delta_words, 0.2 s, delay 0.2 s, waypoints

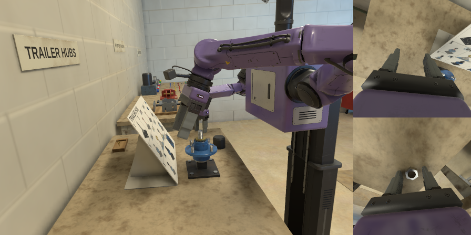R 112 444 1313, 1 100 -1, -71 1 71, 52. L -3 207 624, -42 90 -9, -20 0 98, 63. Base. Camera 461, -2 26 96, 100 7 0

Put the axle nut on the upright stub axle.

R right 0 tipleft 1 L right 0 B500500500
